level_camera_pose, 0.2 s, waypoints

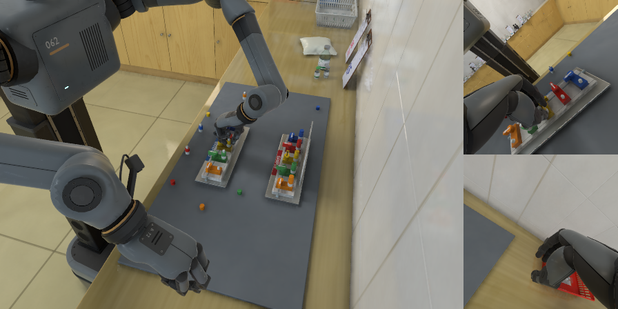R -83 504 248, 1 100 0, 93 -1 -37, 28, tips 17 24 123, 25 68 125, 6 69 124, -13 40 67. L -6 678 782, -1 100 0, 91 1 -40, 5, tips 17 -37 123, 25 -58 124, 6 -59 124, -14 -43 56. Base. Camera 755, 0 69 72, 100 0 0
R479626312501600500593499463028t500500500i500500500m500500500r500500500 L498670446499600500591501460005t500500500i500500500m500500500r500500500 B500500500

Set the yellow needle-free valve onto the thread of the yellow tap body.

L499670446500600500592500460000t502484494i500507497m500509496
